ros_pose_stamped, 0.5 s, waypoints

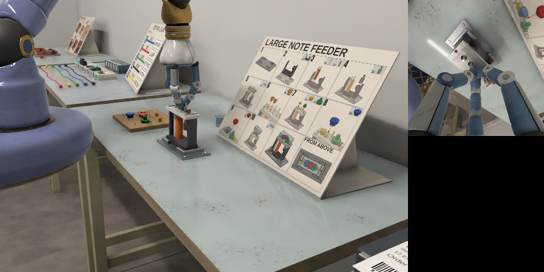R 421 -105 121, 3 -2 -100, 27 -96 3, 0, tips 0 -3 144, 8 2 146, -7 3 146. Base. Camera 10 -937 340, 47 82 -32, 87 -49 1
pose: {position: {x: 0.4206, y: -0.1048, z: 0.1211}, orientation: {x: 0.990, y: 0.137, z: 0.012, w: 0.014}}
gripper: {position: 0.0000}
thumb: {thumb_x: 0.0000, thumb_y: -0.0028, thumb_z: 0.1444}
index: {index_x: 0.0077, index_y: 0.0019, index_z: 0.1459}
middle: {middle_x: -0.0068, middle_y: 0.0030, middle_z: 0.1456}
base: {forward: 0.0000, left: 0.0000, turn_left: 0.000}

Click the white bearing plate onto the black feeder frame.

pose: {position: {x: 0.4208, y: -0.1053, z: 0.1172}, orientation: {x: 0.990, y: 0.137, z: 0.011, w: 0.012}}
thumb: {thumb_x: 0.0000, thumb_y: -0.0014, thumb_z: 0.1439}
index: {index_x: 0.0046, index_y: -0.0002, index_z: 0.1436}
middle: {middle_x: -0.0039, middle_y: 0.0004, middle_z: 0.1434}
base: {forward: -0.0001, left: 0.0001, turn_left: 0.000}
